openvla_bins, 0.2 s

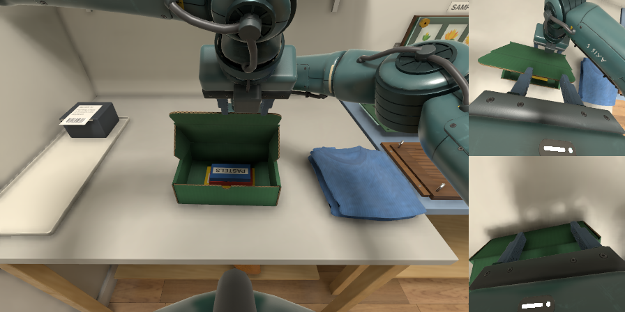R 24 -30 604, -1 73 68, 100 3 -1, 90. L 17 -82 360, 2 21 98, 100 1 -2, 55. Base. Head 0 42. Camera 435, 0 -74 -67

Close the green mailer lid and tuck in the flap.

128 129 128 128 128 128 210 128 145 129 128 128 128 128 128 128 128 128 128
